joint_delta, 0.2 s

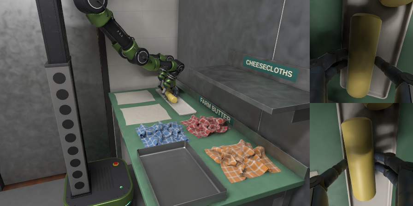R joints -22 36 43 17 -104 17, 584 28 838, 16 15 -97, 98 3 17, 46, tips 0 -32 145, 12 31 146, -12 31 146. L joints 1 30 51 7 -109 -3, 619 197 836, 22 -14 -97, -98 -2 -22, 45, tips 0 31 145, 12 -31 146, -12 -31 146. Torso joints 718. Base. Camera 36 -1312 1393, 28 88 -39, 95 -31 -1

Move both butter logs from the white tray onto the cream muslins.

R500497509501494502485t500510498i500492498m500492498 L500498509500494501486t500489498i500509499m500509499 T506 B500500500
